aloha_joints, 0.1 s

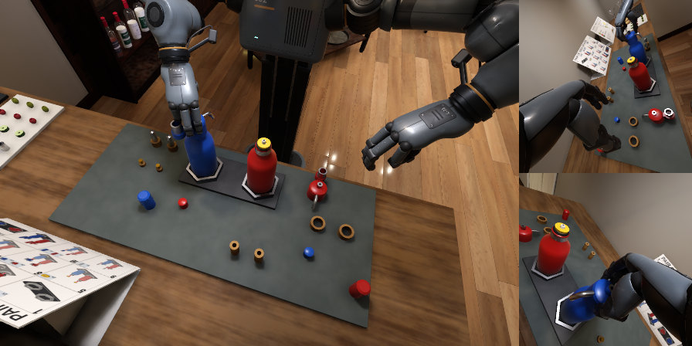R joints 100 88 -94 138 71 -49 55, 509 -120 236, 1 0 -100, 89 45 1, 43, tips 15 16 124, 26 75 125, 6 76 125, -13 42 58. L joints 59 96 -40 104 125 -71 -33, 537 318 309, 1 0 -100, -51 86 0, 68, tips 16 -4 123, 27 -89 124, 6 -89 125, -13 -41 66. Torso joints 720. Base. Camera 910 147 704, -54 -13 -83, -28 96 4
[1.028, 1.683, -0.694, 1.822, 2.186, -1.244, -0.578, 0.71, 0.016, -0.004, 0.123, 0.027, -0.089, 0.124, 0.006, -0.089, 0.125, -0.013, -0.041, 0.066, 1.739, 1.529, -1.647, 2.407, 1.248, -0.854, 0.959, 0.45, 0.015, 0.016, 0.124, 0.026, 0.075, 0.125, 0.006, 0.076, 0.125, -0.013, 0.042, 0.058, 0.720, 0.000, 0.000, 0.000]

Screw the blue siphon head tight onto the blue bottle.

[1.031, 1.676, -0.695, 1.817, 2.181, -1.248, -0.576, 0.71, 0.016, -0.004, 0.123, 0.027, -0.089, 0.124, 0.006, -0.089, 0.125, -0.013, -0.041, 0.066, 1.750, 1.436, -1.660, 2.431, 1.092, -1.117, 1.466, 0.29, 0.020, 0.047, 0.116, 0.025, 0.060, 0.122, 0.006, 0.061, 0.121, -0.013, 0.042, 0.056, 0.719, 0.000, 0.000, 0.000]
